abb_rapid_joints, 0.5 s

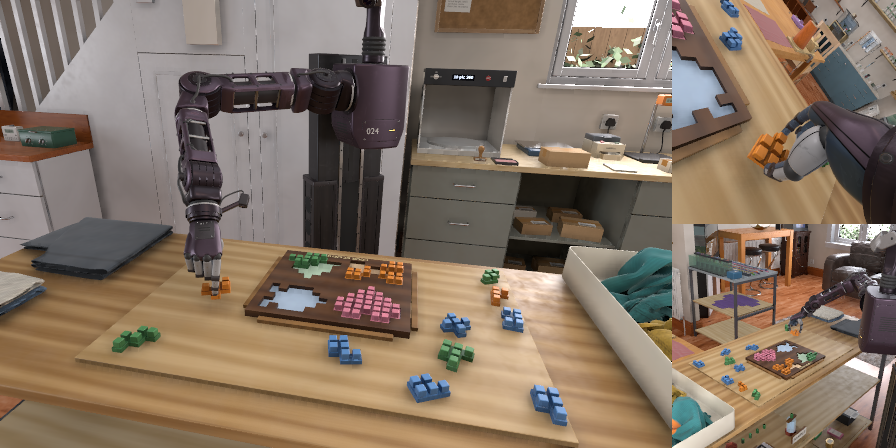R joints 56 92 -88 91 77 -21 20, 404 -512 66, 0 0 -100, 99 -17 0, 29, tips 12 10 104, 13 66 105, 5 36 54, -8 33 49, -18 33 45. Torso joints 703. Base. Camera 1087 -582 444, -85 39 -36, 41 91 3
MoveAbsJ [55.8,91.8,-88.3,90.7,76.5,-21.2,19.8], vmax, fine, tool0;
g_MoveTo 28.9;
Set_thumb [12.3,9.9,104.4];
Set_index [12.6,66.5,105.2];
Set_middle [5.4,36.3,54.1];
Set_ring [-8.2,33.4,49.5];
Set_little [-17.7,32.8,44.7];
Set_torso [703.1];
Set_base [0.0,0.0,0.0];

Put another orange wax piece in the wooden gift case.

MoveAbsJ [55.3,94.1,-84.3,111.2,74.8,-25.5,9.3], vmax, fine, tool0;
g_MoveTo 13.8;
Set_thumb [12.6,22.8,102.4];
Set_index [13.6,54.4,103.3];
Set_middle [5.4,37.3,53.1];
Set_ring [-8.2,34.4,47.5];
Set_little [-17.7,33.8,43.7];
Set_base [0.1,0.1,0.0];
